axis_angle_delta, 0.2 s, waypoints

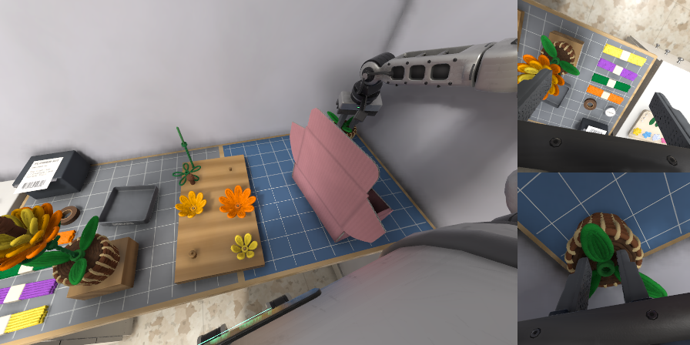R 495 -509 879, 20 -11 -97, 47 88 0, 30. L 266 360 1156, 0 0 -100, 0 100 0, 110. Base. Head -22 52. Camera 110 -29 1299, 57 -24 -78, -38 -92 0

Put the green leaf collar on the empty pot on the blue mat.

right position: 0.0 0.0 0.0; rotation: -0.25 0.64 -0.73 0.5; gripper: 3.4
left position: 0.0 0.0 0.0
base: 0.0 0.0 0.0
head: 1.0 -0.8
